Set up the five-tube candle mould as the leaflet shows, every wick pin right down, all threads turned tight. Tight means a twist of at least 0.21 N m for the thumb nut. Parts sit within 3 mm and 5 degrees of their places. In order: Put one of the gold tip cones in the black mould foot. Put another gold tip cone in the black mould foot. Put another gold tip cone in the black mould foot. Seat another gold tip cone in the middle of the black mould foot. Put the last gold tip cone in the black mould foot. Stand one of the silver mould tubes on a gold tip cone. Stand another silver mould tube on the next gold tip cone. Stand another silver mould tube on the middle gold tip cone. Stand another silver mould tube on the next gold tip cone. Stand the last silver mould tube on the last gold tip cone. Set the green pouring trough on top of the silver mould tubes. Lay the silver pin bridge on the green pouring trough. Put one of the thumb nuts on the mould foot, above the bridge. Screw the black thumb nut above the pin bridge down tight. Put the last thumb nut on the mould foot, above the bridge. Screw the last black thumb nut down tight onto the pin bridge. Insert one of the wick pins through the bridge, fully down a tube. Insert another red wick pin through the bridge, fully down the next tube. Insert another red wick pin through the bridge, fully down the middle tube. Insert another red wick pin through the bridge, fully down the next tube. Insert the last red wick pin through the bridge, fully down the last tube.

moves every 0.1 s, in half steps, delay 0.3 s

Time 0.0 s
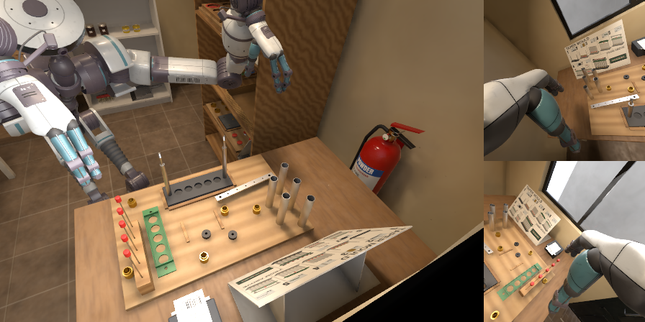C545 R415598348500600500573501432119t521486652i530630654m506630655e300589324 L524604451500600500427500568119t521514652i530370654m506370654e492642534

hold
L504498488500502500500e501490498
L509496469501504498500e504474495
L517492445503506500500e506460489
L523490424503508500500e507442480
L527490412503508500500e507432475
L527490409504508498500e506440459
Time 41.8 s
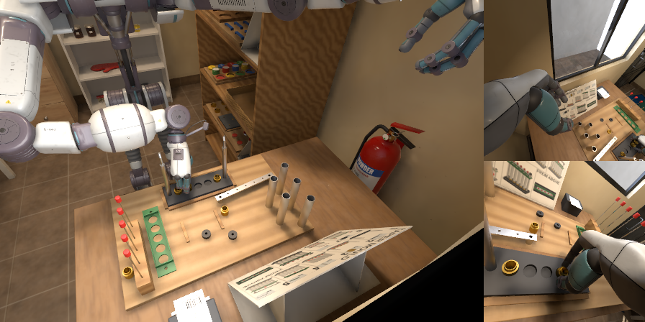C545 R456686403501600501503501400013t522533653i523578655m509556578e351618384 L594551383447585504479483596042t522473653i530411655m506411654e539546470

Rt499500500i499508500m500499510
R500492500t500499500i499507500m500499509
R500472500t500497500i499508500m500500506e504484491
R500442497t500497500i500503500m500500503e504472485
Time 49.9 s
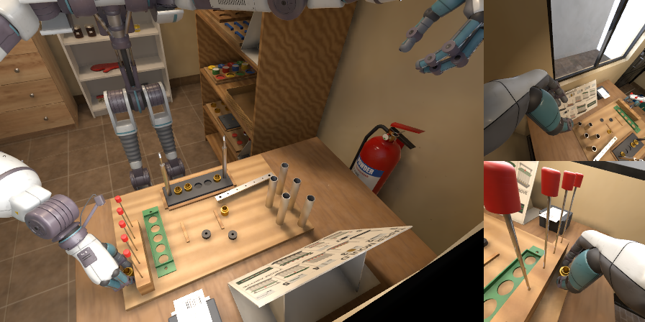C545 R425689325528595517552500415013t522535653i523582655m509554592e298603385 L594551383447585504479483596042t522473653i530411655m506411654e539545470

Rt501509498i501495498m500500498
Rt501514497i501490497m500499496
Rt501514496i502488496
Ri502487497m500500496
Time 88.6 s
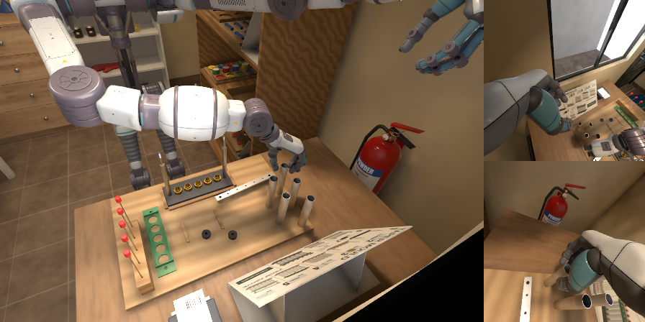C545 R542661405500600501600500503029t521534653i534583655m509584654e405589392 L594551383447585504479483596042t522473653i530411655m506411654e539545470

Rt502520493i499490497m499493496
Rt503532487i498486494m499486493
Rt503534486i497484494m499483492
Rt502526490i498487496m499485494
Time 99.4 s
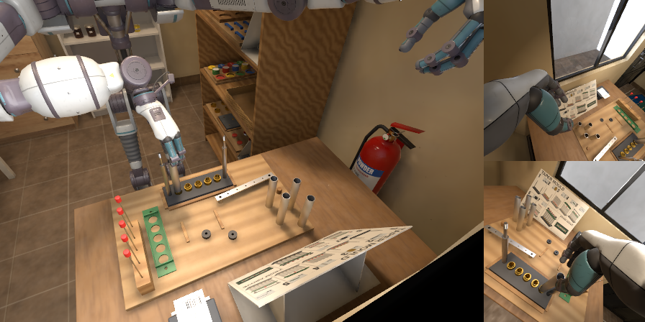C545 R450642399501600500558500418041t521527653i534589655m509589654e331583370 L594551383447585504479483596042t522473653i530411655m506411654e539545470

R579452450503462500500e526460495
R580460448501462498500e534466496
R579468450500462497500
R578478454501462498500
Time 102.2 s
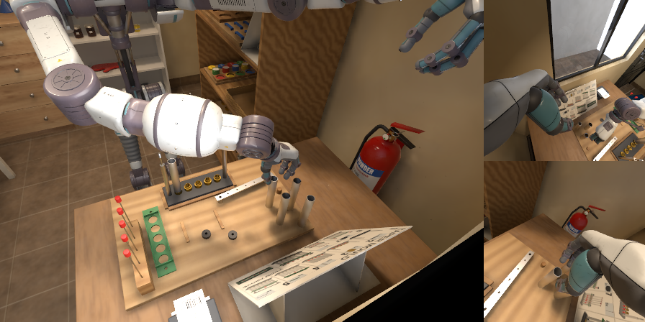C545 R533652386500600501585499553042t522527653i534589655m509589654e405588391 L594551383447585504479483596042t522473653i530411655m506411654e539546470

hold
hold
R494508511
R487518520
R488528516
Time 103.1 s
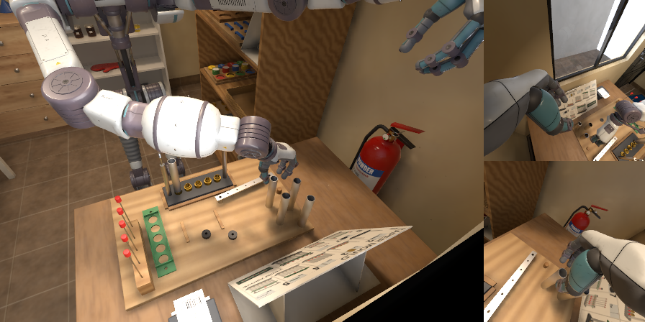C545 R532656389500600501585499552042t522527653i534589655m509589654e402590390 L594551383447585504479482596042t522473653i530411655m506411654e539546470

Rt500504500i500494500m500495500
Rt500504500i500495500m500495500
Rt500506498i499497499m500497499
Rt502521493i498491497m500491496
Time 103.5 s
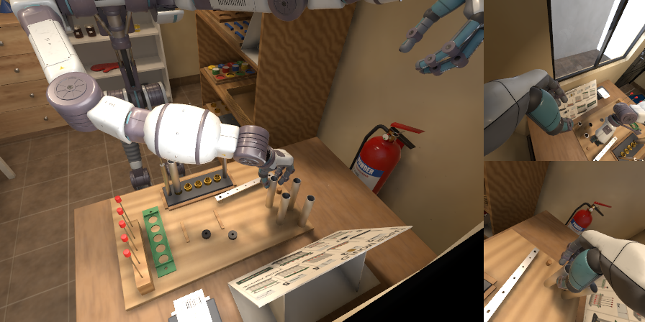C545 R532662389500600501585499552024t522536654i534580655m509581654e403594392 L594551383447585504479483596042t522473653i530411655m506411654e539546470

Rt503532487i497486494m499486493
Rt502527490i498488495m499487494
Rt501518494i499491497m499490496
Rt501519494m500489496
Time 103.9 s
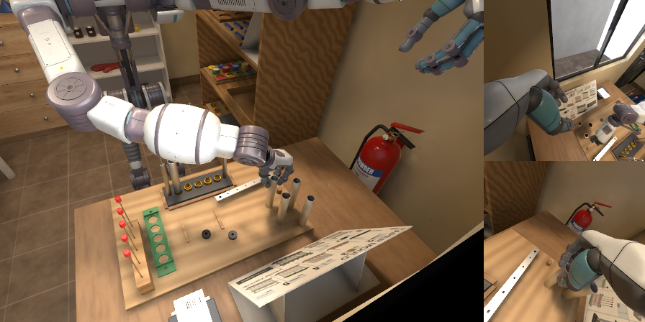C545 R532662389500600501585499552017t522539653i533576654m509579655e403594392 L594551383447585504479483596042t522473653i530411655m506411654e539546470

hold
Rt501519494
hold
Rt501518494i498492498m499490496
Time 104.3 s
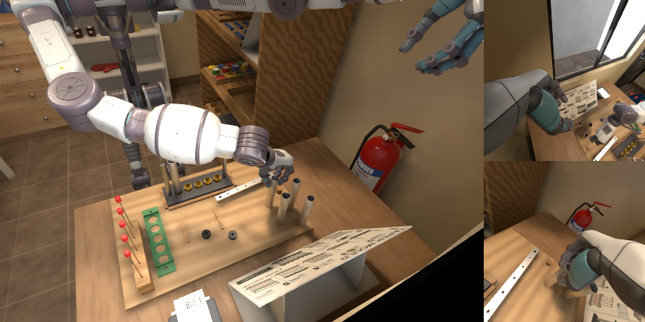C545 R532662389500600501585499552016t522541653i534575654m509579654e403594392 L594551383447585504479483596042t522473653i530411655m506411654e539546470

hold
Rt500517495
hold
R499500502t500516495i499492497m500491496
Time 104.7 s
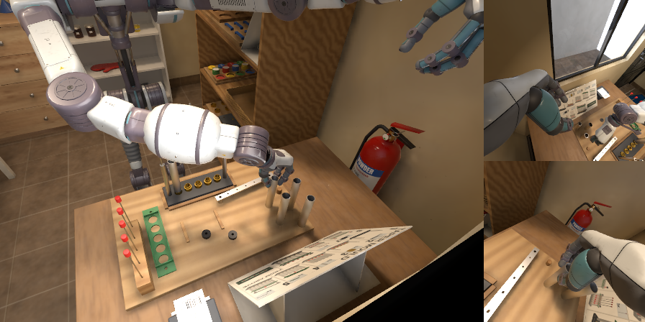C545 R532662389500600501585499552016t522540653i533575654m509579654e403594392 L594551383447585504479483596042t522473653i530411655m506411654e539546470

R497500500t501516495i499493497
Rt501515495i499494498
Rt501516495
Rt501517494i499493498
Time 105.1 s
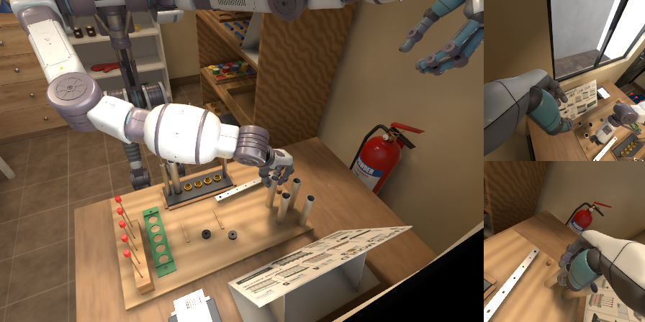C545 R531662389500600501585499552016t521540653i533575654m508579654e403594392 L594551383447585504479483596042t522473653i530411655m506411654e539546470

Rt501518494i499492497m500490496
R500488500
R500470500t501519494m500489496e496478489
R494450498500506500500e484466478
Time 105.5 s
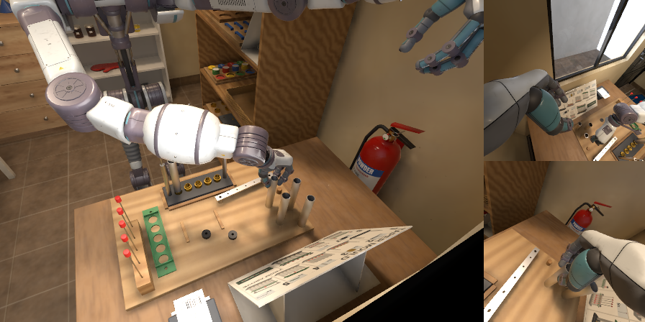C545 R531662389500600501585499552016t522540653i533575654m509579654e402594392 L594551383447585504479483596042t522473653i530411655m506411654e539546470

R486440495500516500500t501522492i498491497m499488495
R474438488500526500500t502525491i498489497m499486494
R457446480500534500500t502528489i498488496m499485493
R443452472500538500500t503529489i498487496m499484493
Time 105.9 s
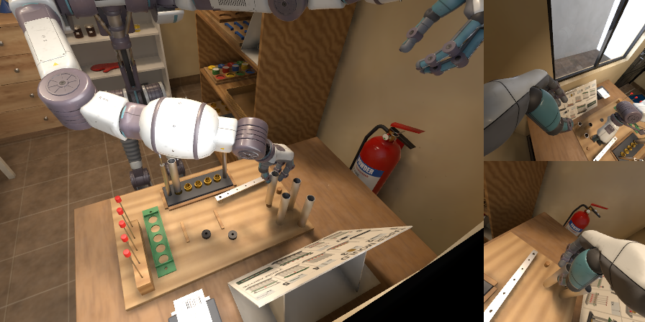C545 R531655389500600501587500550016t522540653i534575654m509579654e401590389 L594551383447585504479483596042t522473653i530411655m506411654e539546470

R436460469501538498500t502528489e414456454
R433462469501538498500
R432466468502538501500t502527490i498488496
R429470471502538501500t502525491i498489496m500485494
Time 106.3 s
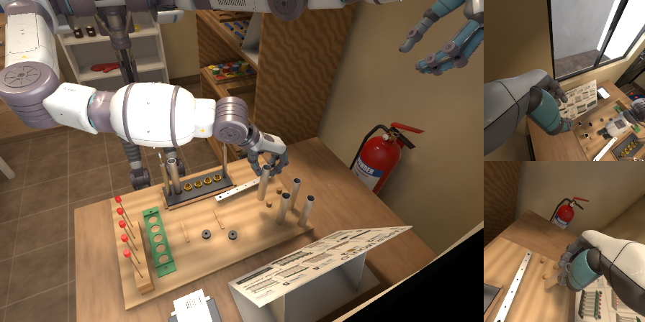C545 R521644384500600500596500526015t522541652i534574654m509579654e387582380 L594551383447585504479482596042t522473653i530411655m506411654e539546470

R429470471502538501500e422464473
R425470473500538500500t502524491i498490496m500486494e423464479
R423472476500538500500t502523492i498491497e422470483
R420476486502538501500t502522492e424478487
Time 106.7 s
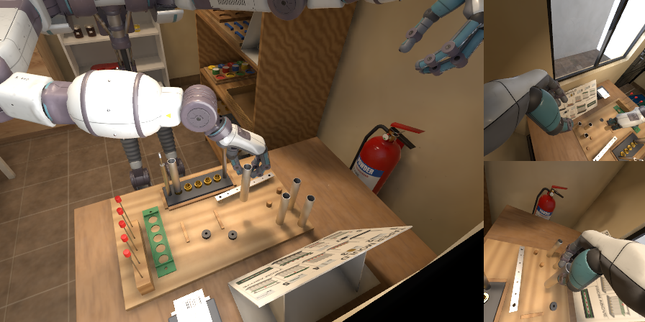C545 R506637378500600501600500498015t522541652i534574654m509579654e369573372 L594551383447585504479482596042t522473653i530411655m506411654e539545470

R418486502502536501500m499487494e429486491
R423502519500536503500
R430516532499538502500
R436530544500538503500
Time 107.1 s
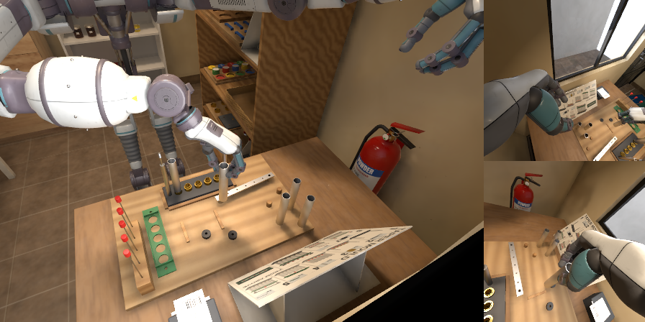C545 R489632374501600501596500471015t522541652i533574654m509579654e353567369 L594551383447585504479483596042t522473653i530411655m506411654e539545470

R440540552500538503500t502524491i498490496m500486494
R442544556500538503500e488530503
R443548557500538503500e495534504
R453544552499534502500t502525491i498489497m499485494e501536506
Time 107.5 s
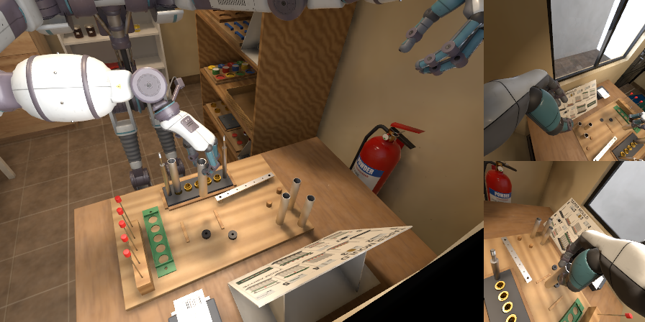C545 R474635382501600501584500446015t522541652i533574654m508579654e341569368 L594551383447585504479482596042t522473653i530411655m506411654e539545470

R463540542499526502500t502526490i498489496m499484493e505534506
R478528526500516503500
R490516513
Rm500485493
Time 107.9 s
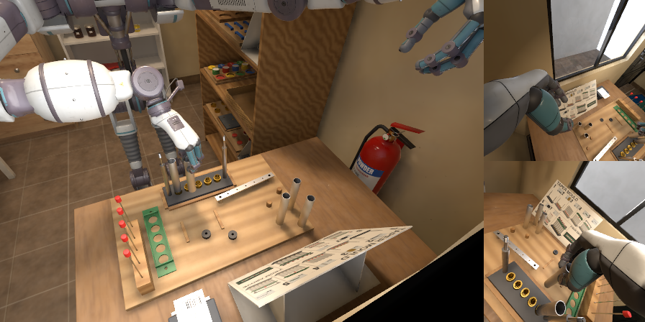C545 R463644393501600501567500426015t522541652i533574654m508579654e338577369 L594551383447585504479483596042t522473653i530411655m506411654e539546470

hold
hold
hold
R494502518497500500500
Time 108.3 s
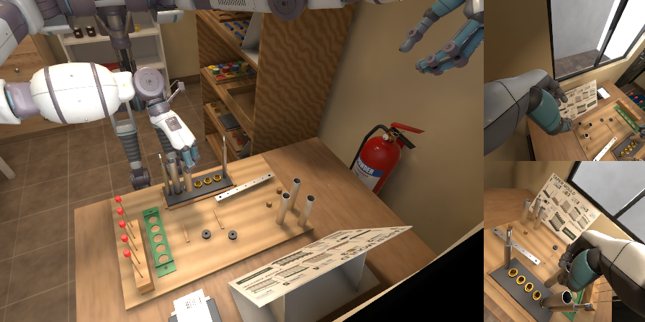C545 R461647395500600501563501423015t522541652i533574654m509579654e338580370 L594551383447585504479483596042t522473653i530411655m506411654e539545470

R487504533
R484510543497500498500
R484514541e502516504
R488522531498500499500e503514502
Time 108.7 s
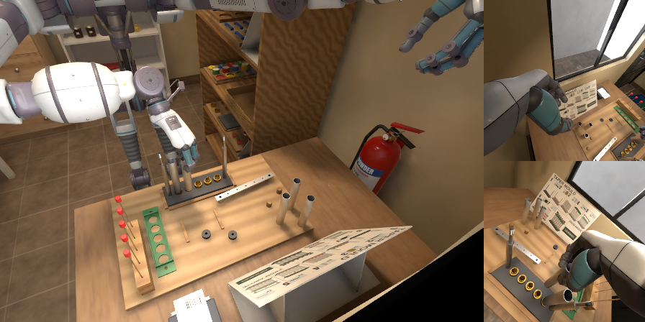C545 R460647397500600500563500423015t522541652i533574654m509579654e339580370 L594551383447585504479483596042t522473653i530411655m506411654e539545470

R494524518
hold
R499506502
hold
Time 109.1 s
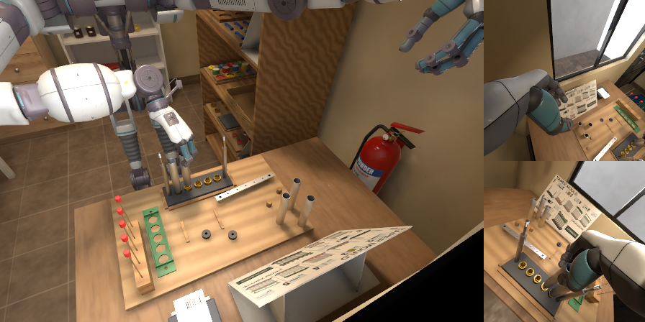C545 R457651404501600498563498423015t521541652i533574654m509579654e339584370 L594551383447585504479483596042t522473653i530411655m506411654e539545470

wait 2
R499502502
R500506500
R500510500
R500510500
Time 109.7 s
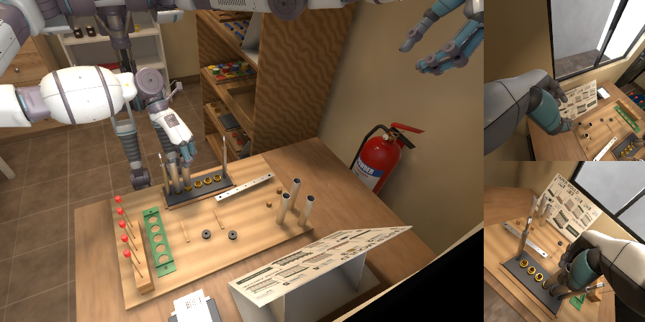C545 R457652405501600498563498423015t521541652i533574654m509579654e339585371 L594551383447585504479483596042t522473653i530411655m506411654e539545470

R500510500
R500506500
hold
hold
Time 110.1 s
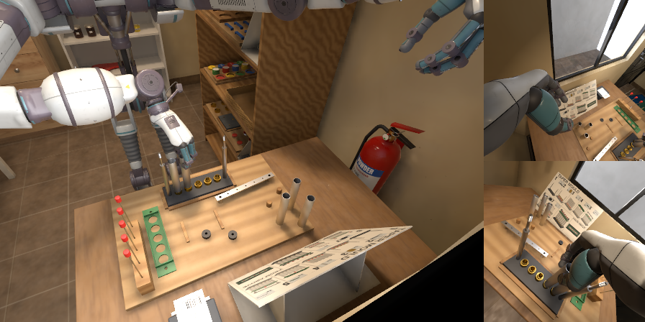C545 R457654405501600499563498423015t522541652i533574654m509579654e339586371 L594551383447585504479483596042t522473653i530411655m506411654e539546470

R500500500t501520493i499492497m499488495
Rt500507498i500497499m500496498
Rt500499500i500501500m501500500
Rm500501500
Ri499501500
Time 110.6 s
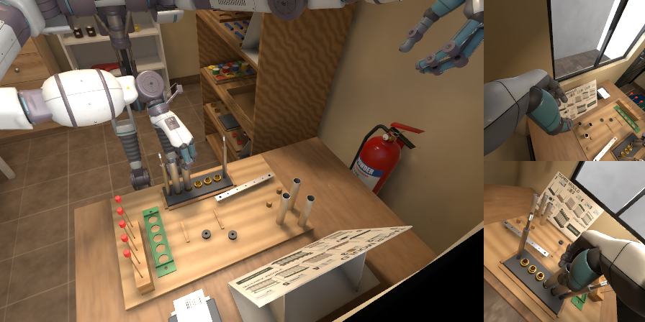C545 R457655405501600498563498423015t521541652i533574654m509579654e339587371 L594551383447585504479483596042t522473653i530411655m506411654e539545470

Rt500500499i500501500m500501500
Rt500498500i500503500m500503500
Rt500493500i500508500m500507500
Rt500492501
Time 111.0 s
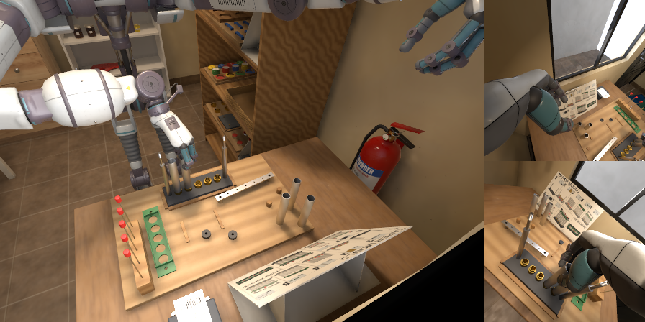C545 R457655405501600498563498423020t521538653i533576654m509581654e339587371 L594551383447585504479483596042t522473653i530411655m506411654e539545470

Rt500495500m500503500
R500496500t500498500m500499500
R500480500m500498500
R501462498t500497500i500503500m500501500e502476494
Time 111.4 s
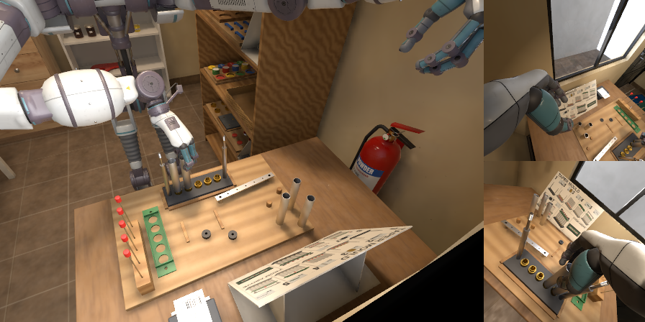C545 R457655405501600498563498423032t521533653i533583654m509587654e339587371 L594551383447585504479483596042t522473653i530411655m506411654e539545470

R510454497t500496500i500505500m500503500e508468493
R523456493500498500500e519470495
R552464482e539476495
R579474470502496501500e560482498
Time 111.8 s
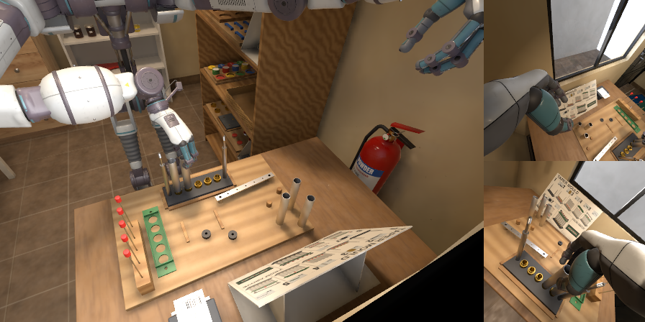C545 R457651405501600498563498423035t521531653i533585654m509586654e339585371 L594551383447585504479483596042t522473653i530411655m506411654e539546470

R598480461502496501500e570484501
R603484458500496500500e574486506
R603494458500494500500e573492510
R602500455500492500500e571498512
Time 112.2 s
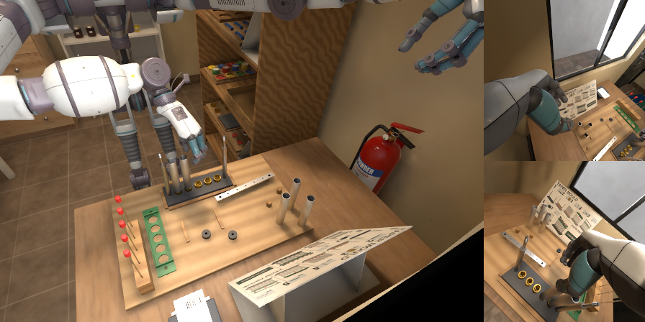C545 R467643401501600499565498424042t521527653i533589654m509589654e347579370 L594551383447585504479482596042t522473653i530411655m506411654e539546470

R601508454501492498500e570502514
R601516454501492498500e571506516
R602520452501494498500e573508523
R601520454498496499500e577510528
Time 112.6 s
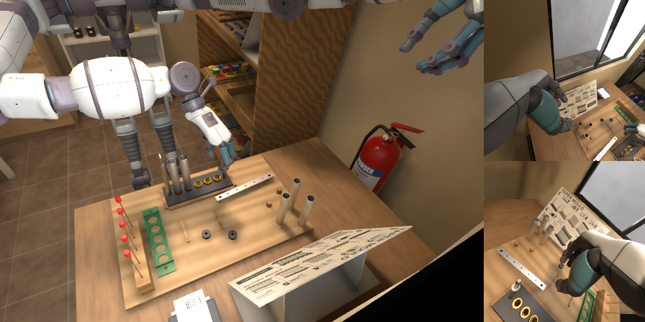C545 R489641392499600500568500426042t521527653i533589654m509589654e363577371 L594551383447585504479483596042t522473653i530411655m506411654e539545470

R600522455498496499500e578512532
R598524457e583514536
R598524457498498496500e584514542
R592526459498498496500e580514546
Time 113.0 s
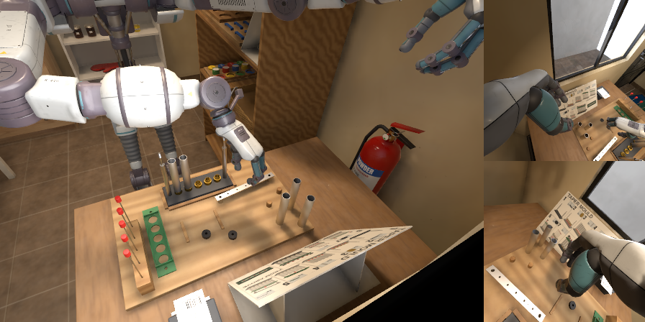C545 R510645382499600501571502430042t521527653i533589654m509589654e380578376 L594551383447585504479483596042t522473653i530411655m506411654e539545470

R572526469e565514540
R547522478
R524514488
hold
